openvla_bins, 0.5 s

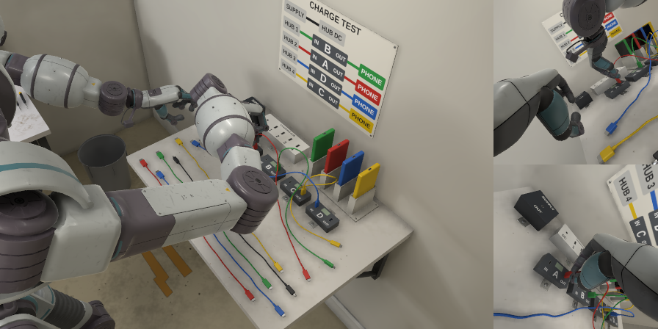R 24 -79 1469, 23 85 48, 81 -44 38, 0, tips 24 51 152, 28 70 153, 9 54 93. L -197 -169 1512, 53 40 74, -76 61 21, 13, tips 24 -35 133, 26 -82 135, 9 -54 92. Base. Camera 1882, 0 -69 -73

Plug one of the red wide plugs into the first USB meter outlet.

128 123 125 128 128 128 35 124 104 132 124 143 131 128 128 128 128 128 128 128 128 128 28 128 128 128 128 128 128 128 128 128 128 128 128
